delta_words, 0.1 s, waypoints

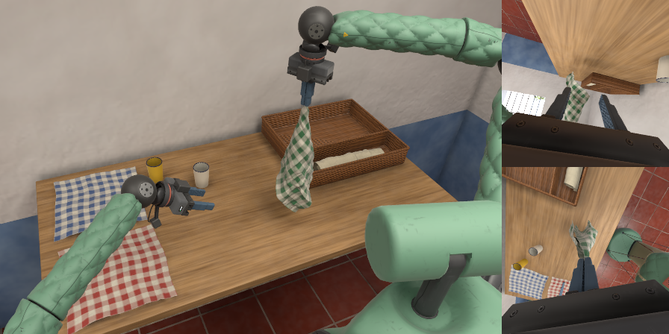R 172 565 997, 0 100 0, 83 0 -56, 1. L -103 826 868, 76 50 42, -48 0 87, 53. Base. Camera 1019, 2 63 78, 100 -4 0

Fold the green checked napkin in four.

R right 0 ccw 4 open 1 L right 0 tipnear 1
